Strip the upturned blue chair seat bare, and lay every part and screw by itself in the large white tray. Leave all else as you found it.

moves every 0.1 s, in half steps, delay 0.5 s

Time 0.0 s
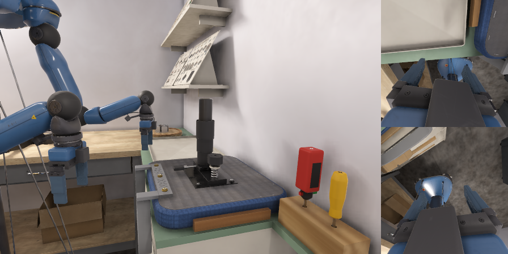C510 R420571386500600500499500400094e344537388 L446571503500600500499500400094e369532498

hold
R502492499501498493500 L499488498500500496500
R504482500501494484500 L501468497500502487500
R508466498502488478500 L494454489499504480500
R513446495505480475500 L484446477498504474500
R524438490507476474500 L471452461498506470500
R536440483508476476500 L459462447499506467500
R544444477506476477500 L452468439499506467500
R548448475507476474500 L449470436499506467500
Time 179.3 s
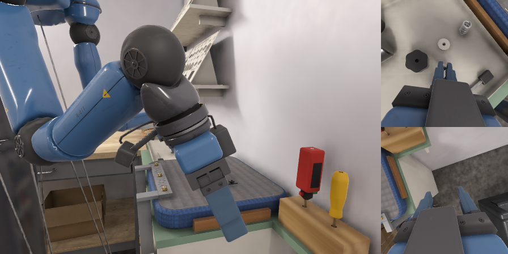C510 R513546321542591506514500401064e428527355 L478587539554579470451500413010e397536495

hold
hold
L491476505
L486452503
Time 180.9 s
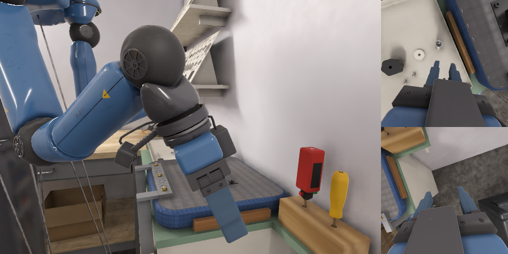C510 R513546321542591506514500401064e428527355 L483571512545588484472497404027e388537484

L522494400501480515500
L521498401501480515500
L521502406501482515500
L518506414501482515500
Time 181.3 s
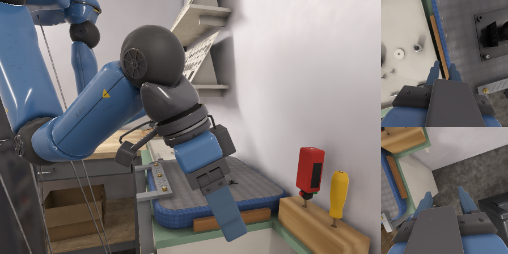C510 R513546321542591506514500401064e428527355 L488566491536593492488497401027e391537485

L511520443502484512500
L502530474500490509500
L499522494
L498508501498498501500
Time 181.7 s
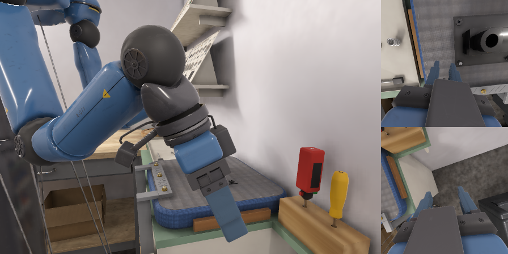C510 R513546321542591506514500401064e428527355 L493565469526597499504498400027e402536483

L499500503
hold
hold
hold
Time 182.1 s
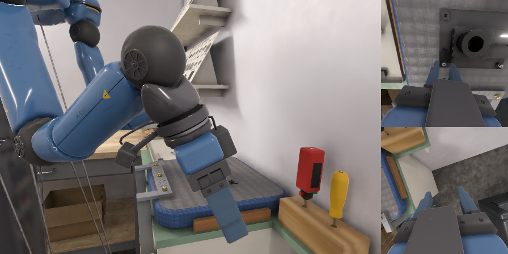C510 R513546321542591506514500401064e428527355 L495570458517598503514500401027e411534478

L500512500
L498522501
L498526501
L500524500
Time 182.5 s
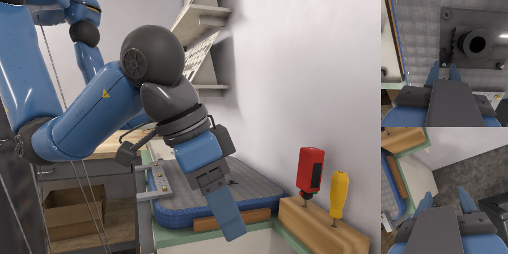C510 R513546321542591506514500401064e428527355 L495570458517598502514500401027e411534478

hold
L499504498
L499500498500500500473
L500500500
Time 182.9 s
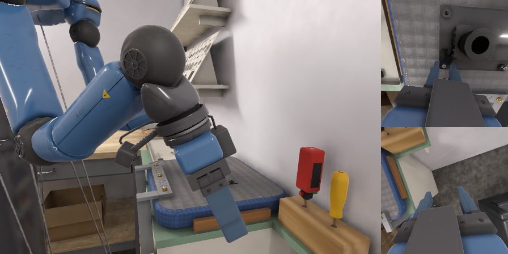C510 R513546321542591506514500401064e428527355 L495574458517598502514500401027e411534478

hold
hold
hold
hold
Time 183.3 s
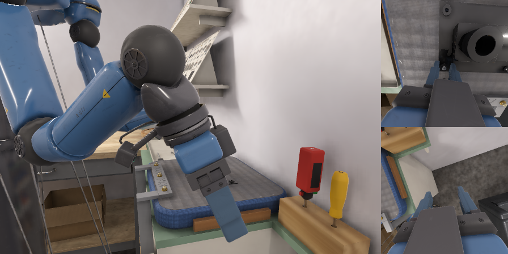C510 R513546321542591506514500401064e428527355 L495576458517598502514500401027e410534479

hold
hold
L500476500
L498452505499502498500
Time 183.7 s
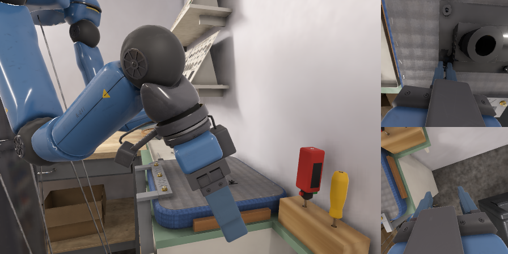C510 R513546321542591506514500401064e428527355 L495576458517598502514500401010e410534479

L494454523500506496500
L491468548500512491500
L488482576497518486500
L486494598498522483500
L484500608497524481500
L483504606496526479500
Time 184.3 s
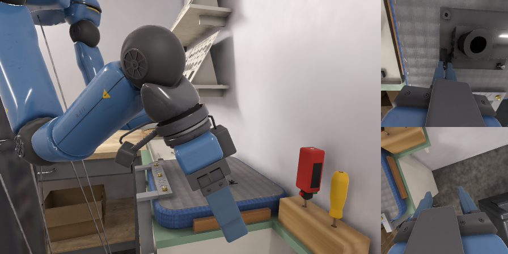C510 R513546321542591506514500401064e428527355 L495570459519598502513499401010e411534479

L483510601498526479500
L483518601499526480500
L480528601499526480500
L480536596498526479500
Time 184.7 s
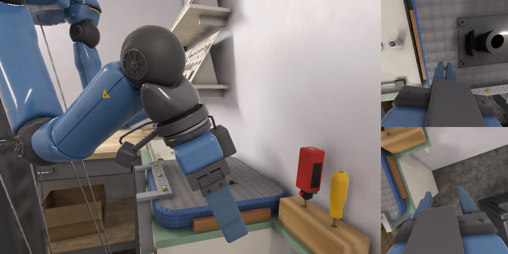C510 R513546321542591506514500401064e428527355 L493566477529596496498497400010e402536484

L479538594499524480500
L479538594497524481500
L481534584498522483500
L484530569500518487500
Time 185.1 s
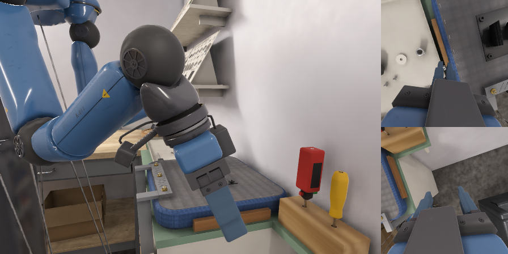C510 R513546321542591506514500401064e428527355 L489569500542590486477495403010e391537485

L491530543500512491500
L496532518
L498534505502502499500
L498532501
